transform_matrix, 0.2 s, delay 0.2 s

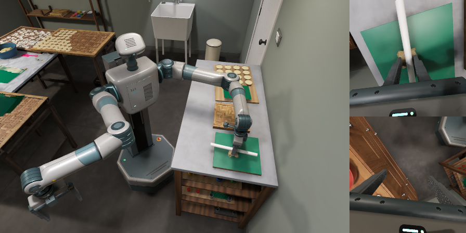R 496 -637 1049, 0 0 -100, 0 100 0, 128. L 708 271 914, 0 0 -100, -56 83 0, 36. Base. Camera 1063 -441 1971, -55 41 -72, 61 79 -1
right matrix: -1.000 0.000 -0.003 0.496 0.000 1.000 0.000 -0.637 0.003 0.000 -1.000 1.049; gripper: 0.128
left matrix: -0.831 -0.556 0.000 0.708 -0.556 0.831 0.004 0.271 -0.002 0.003 -1.000 0.914; gripper: 0.036
base: 0.000 0.000 0.000

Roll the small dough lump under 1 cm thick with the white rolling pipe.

right matrix: -1.000 0.000 -0.002 0.496 0.000 1.000 0.000 -0.637 0.002 0.000 -1.000 1.049
left matrix: -0.779 -0.626 0.018 0.708 -0.617 0.762 -0.199 0.266 0.110 -0.166 -0.980 0.955; gripper: 0.066
